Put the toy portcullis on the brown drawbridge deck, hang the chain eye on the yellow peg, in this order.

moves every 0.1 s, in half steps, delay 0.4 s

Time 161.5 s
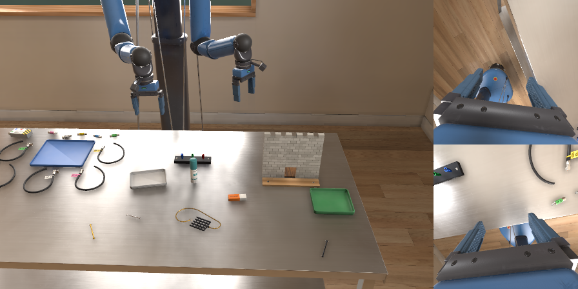C532 R435699627506600492401507511094e398653703 L531699663505600493437498422094e484664729

hold
B501500496
B505502486
B509504473
B513505460
B517505448
B521507439
B523508433
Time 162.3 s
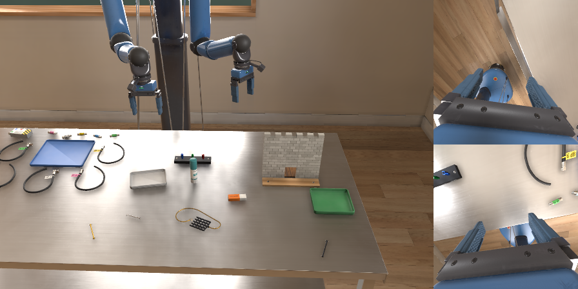C532 R430698625506599492401507515094e396653703 L528698657505600492434497425094e483664724

B524507430
B524507429
B523507430
B521507434
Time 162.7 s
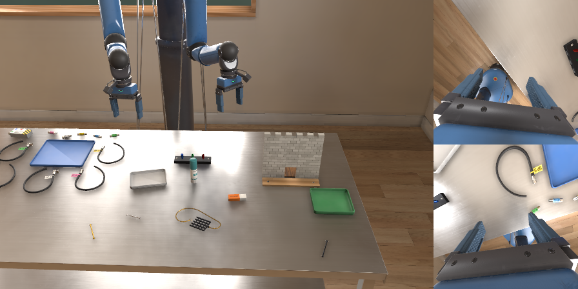C532 R408699619504600491406507533094e389653702 L510699632503600492421498439094e478664707

B519506442
B516506452
B512504463
B508503476
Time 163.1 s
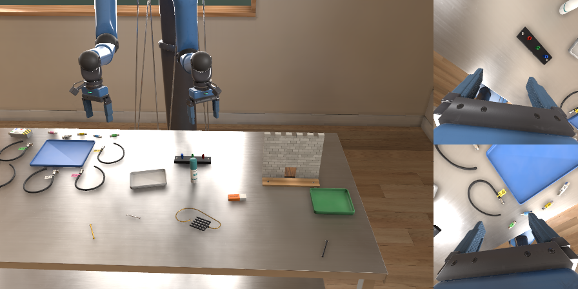C532 R380699617502600490415507552094e380653702 L483699608502600492410498457094e468664689

B503501490
hold
hold
hold
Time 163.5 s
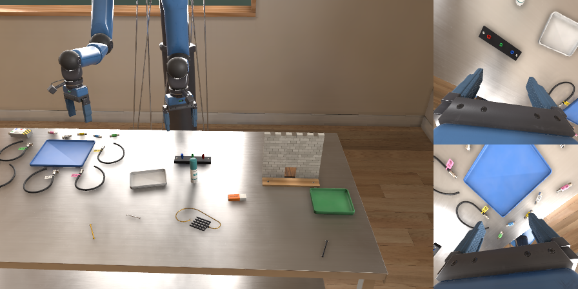C532 R365699619501600490422507562094e375653703 L466699598501600492405498468094e461664679

hold
hold
hold
hold
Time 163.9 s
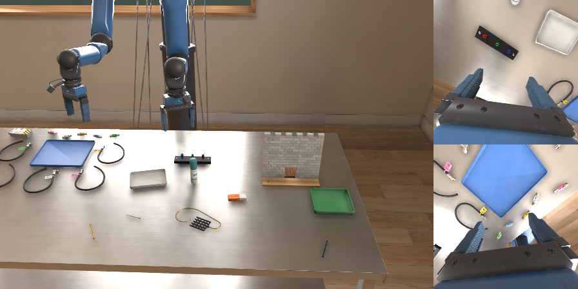C532 R365698620501599490422507562094e375653703 L466699598500600491405498468094e461664679

hold
R500486485492500501500 L507482475496494495463
R496474468486500502500 L514464445492486488500
R492462448480500502500 L521448420488476481500
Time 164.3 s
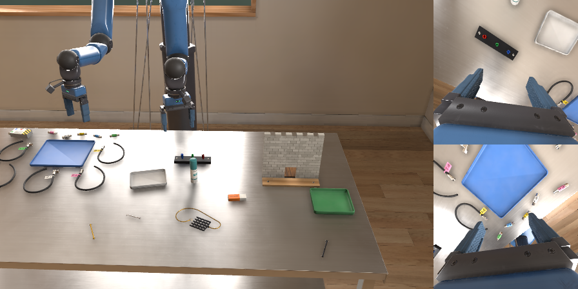C532 R365699619501600490422507562094e375653703 L466699598501600491405498468094e461664679

R492454435474500504500 L525438402484470476500
R491444432470500503500 L525432395481470474500
R491438433468502504500 L525432395479470473500
R491436438468502504500 L525436395476470470500
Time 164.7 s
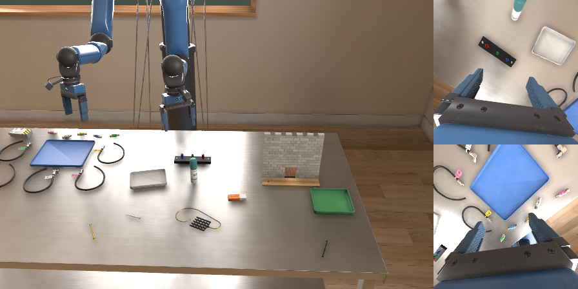C532 R364693613500598480422512561094e375652702 L469692587510598486409503458084e461664669

R491432440468500504500 L527440393471472469500
R492428442468500504500 L525446389467476470500
R492428444470500505500 L525452387468480472500
R493426446470500505500 L526460385466484473500
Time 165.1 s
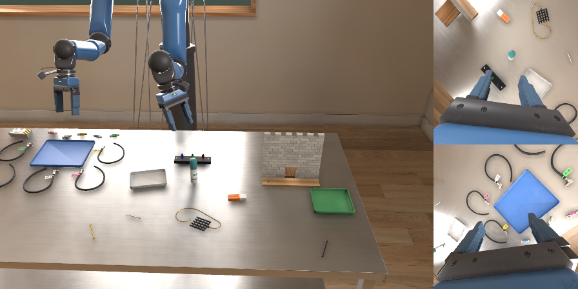C532 R362680598496591458422523558094e374650698 L474677563535591476424512437057e459660648

R494424449470500503500 L526466385467490475500
R495426458472502503500 L526470385468494479500
R495426464473502502500 L524472385471496480500
R497436470478500503500 L523476396479498486500
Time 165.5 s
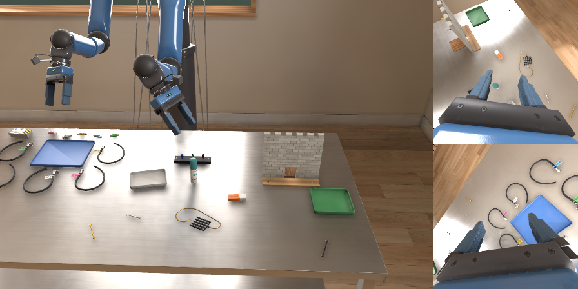C532 R360664585492578438420533551094e374648695 L479666538557573463438509422057e455654633

R497450476482500502500 L519480410489500493500
R496462482486500502500 L516486432495502497500
R498472488488500502500 L511492455
R498484494 L506498479
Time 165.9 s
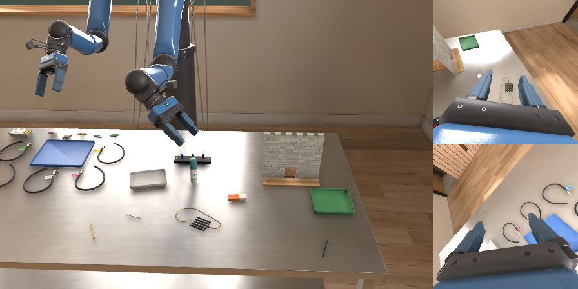C532 R358648576490564424420540544094e374646692 L484660513568556453442501418057e454644618

R500494500
hold
hold
L502500499
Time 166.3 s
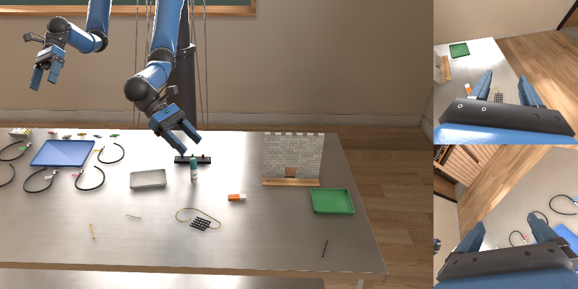C532 R358642573489557419419543541094e373645691 L486658501569554451442500418057e454636609

hold
hold
hold
R501502502 L501500502
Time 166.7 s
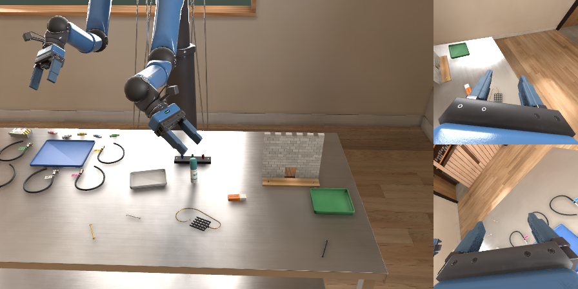C532 R358642573489557419419543541094e373645691 L486658502568554451442500419057e454636609

R499508503e500510500 L499508503e500510500
R500518500e500520500 L500518500e500520500
R500528500e499530498 L500528500e499530498
R500536500e500538500 L499538498e500536500
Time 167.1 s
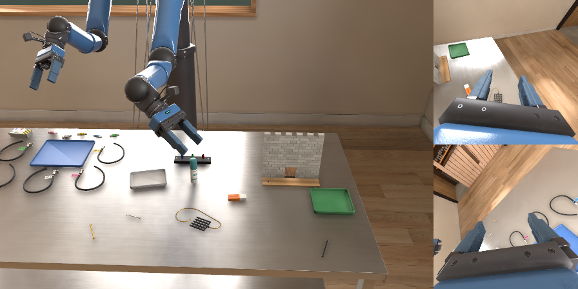C532 R358642573489557419419543541094e373645691 L486658501568554451442500419057e454636609

R500546500e501542502 L500546500e500540500
R500550500e501542504 L500548500e500540500
R500544500e501540502 L501544502e500540500
R501538502e500540500 L501538502e500540500
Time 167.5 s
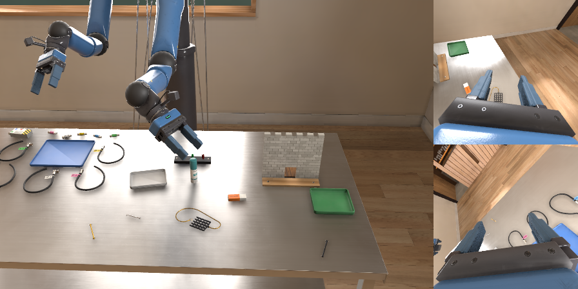C532 R358649573489557419419543541094e373651692 L486664501568554451442500419057e454642609

R501538502e500540500 L501538502e500540500
R500540500e500540500 L500540500e500540500
R500536500e499540498 L500538500e500540500
R500538500e500540500 L500538500e500540500
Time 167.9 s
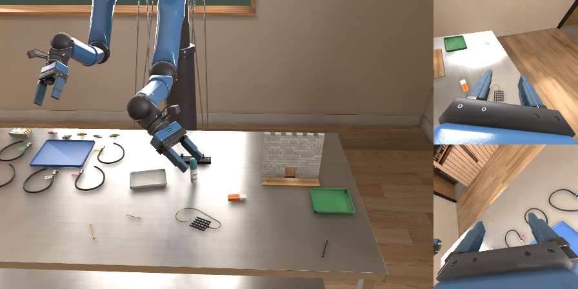C532 R358659573489557419419543541094e373661692 L486674501568554451442500419057e454651609

R500540500e500540500 L500540500e500540500
R501538502e500540500 L500538500e500540500
R501538502e500540500 L501538502e500540500
R500540500e500540500 L501540502e500540500
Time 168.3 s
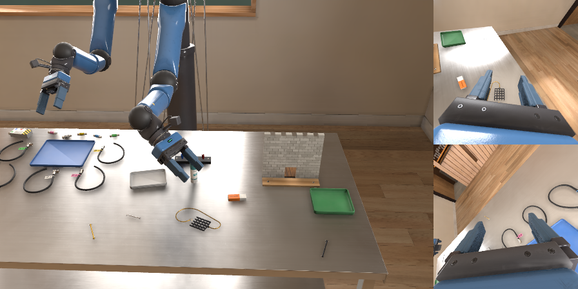C532 R358668573489557419419543541094e373670692 L486684501568554451442500419057e454660609

R500538500e500540500 L500538500e500540500
R500540500e500540500 L500538500e500540500
R500540500e500540500 L500538500e500540500
R501540502e500540500 L500540500e500540500
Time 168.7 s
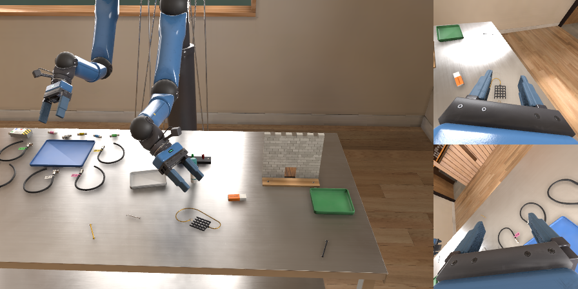C532 R358677573489557419419543541094e374679692 L486693502568554451442500419057e454669609

R501538502e500540500 L500538500e500540500
R500538500e500540500 L501538502e500540500
R500538500e499538498 L501538502e500540500
R500536500e499538498 L500536500e500538500
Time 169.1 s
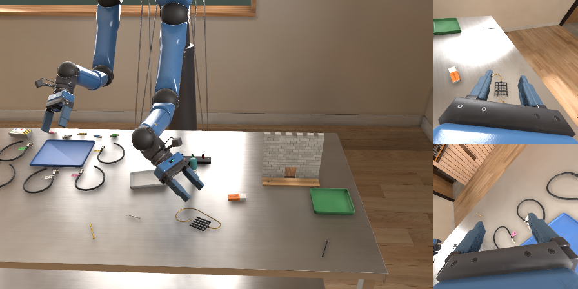C532 R358686573489557419419543541094e374688692 L486702501568554451442500419057e454678609

R500528500e499536496 L500528500e499538498
R500518500e501530496 L498520501e499532498
R501510502
R501502502
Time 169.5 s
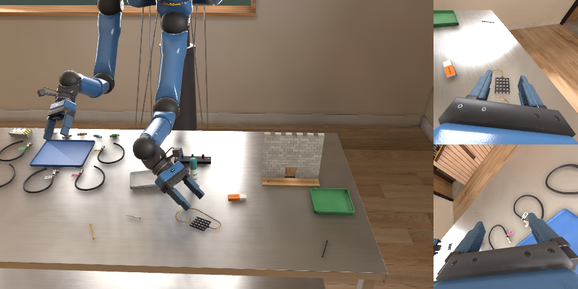C532 R358695573489557419419543541094e374697692 L486710501568554451442500419057e454687609

L501500502
hold
hold
L504502499
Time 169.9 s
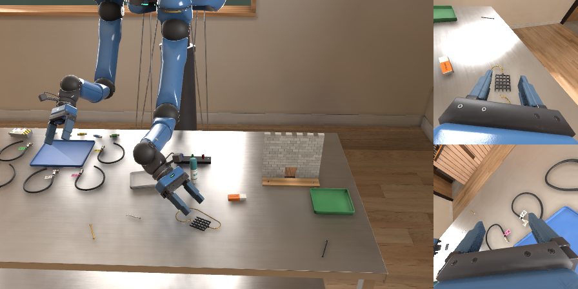C532 R358697573489557419419543541094e373701691 L486713501568554451442500419057e454691609

L513516494500496500500
L520532489500490500500
L522536489500490500500
L520534489500492500500
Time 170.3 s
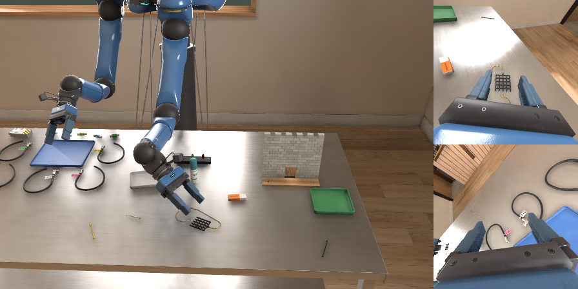C532 R358697573489557419419543541094e373700691 L486713501568554451442500419057e454691609

L515532493
L507526496500498500500
L502520499
L500512500
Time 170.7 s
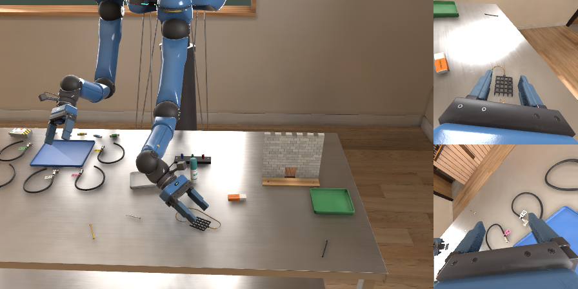C532 R358697573489557419419543541094e373701691 L491721499572554456448500415057e455686604

L501508502
L501506502
hold
R500500500
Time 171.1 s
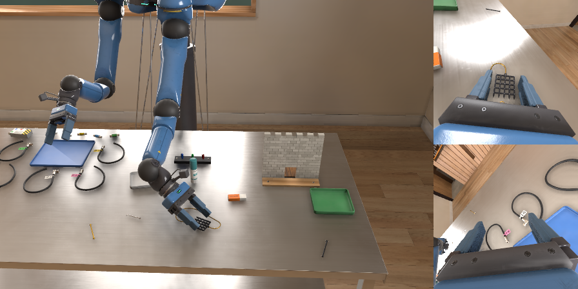C532 R358697573489557419419543541094e373701691 L492726498572554457449500414057e456684603

hold
L501506502501500502483
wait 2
L500506500
hold
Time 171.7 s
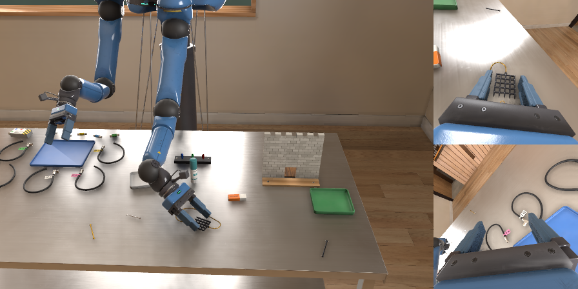C532 R358697573489557419419543541094e373701691 L492726498572554456448500414057e456684603

hold
L499506498500500500493
L500506500500500500504
hold
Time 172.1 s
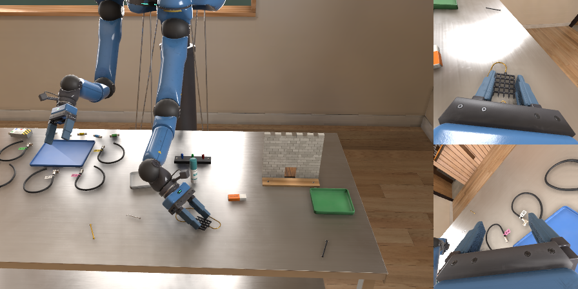C532 R358697573489557419419543541094e373701691 L492726498572554457449500414044e456684603

hold
hold
hold
hold
hold
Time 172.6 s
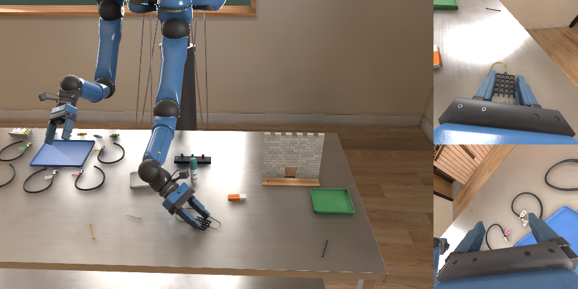C532 R358697573489557419419543541094e373701691 L492726498573553457449500414044e456684603

L497474505499500498500
L495438512499500496500
L495404516496500495500
L492386521496500495500
L490378522496498495500
L492378520498498494500
L495380516498498494500
